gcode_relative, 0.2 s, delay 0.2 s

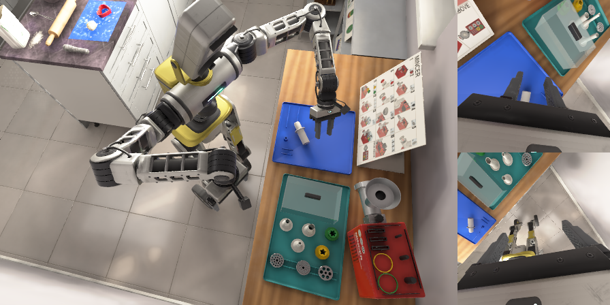R 404 -230 1259, 0 0 -100, 0 -100 0, 110. L 452 235 1014, 38 -37 -85, -42 -88 20, 44. Base. Camera 627 -367 2076, -35 25 -90, 73 68 -9

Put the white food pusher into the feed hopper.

T2 G91 G1 X-40.4 Y12.8 Z-21.1 A0.2 B-1.7 C-0.3 S43.6
